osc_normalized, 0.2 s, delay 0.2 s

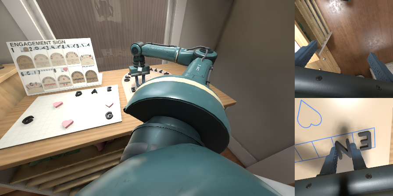R 264 -575 858, -1 0 -100, 79 61 -1, 28. L 378 175 1136, 0 0 -100, 0 100 0, 110. Base. Head -72 40. Camera 56 -81 1196, 24 -73 -64, -95 -31 0

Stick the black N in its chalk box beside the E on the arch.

[-0.004, 0.004, -0.063, -0.014, -0.005, 0.000, 1.00, 0.000, 0.000, 0.000, 0.000, 0.000, 0.000, -1.00, 0.000, 0.000, 0.000, 0.000, 0.000]
